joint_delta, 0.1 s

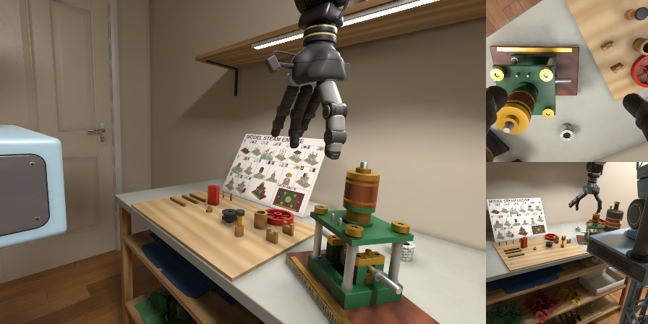R joints 24 16 11 121 -4 43 -65, 568 -131 1074, 1 1 -100, 59 81 1, 129, tips 0 -78 176, 30 125 157, 0 74 178, -30 125 157. Torso joints 546. Camera 132 -349 1096, 73 66 -15, 68 -74 5

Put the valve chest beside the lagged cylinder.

R458513529502490490501485t500506500i500499501m500490500r500500501
